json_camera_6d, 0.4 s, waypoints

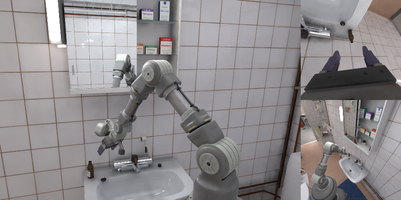R -237 266 1132, -48 63 60, -68 16 -72, 70. Camera 784, 2 -97 -24
{"arm": {"position": [-0.237, 0.266, 1.132], "rotation": [0.551, 0.758, -0.350, -0.680, 0.163, -0.715], "gripper": 0.070}}

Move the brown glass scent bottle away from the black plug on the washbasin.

{"arm": {"position": [-0.239, 0.370, 1.157], "rotation": [0.551, 0.758, -0.351, -0.680, 0.163, -0.715], "gripper": 0.070}}
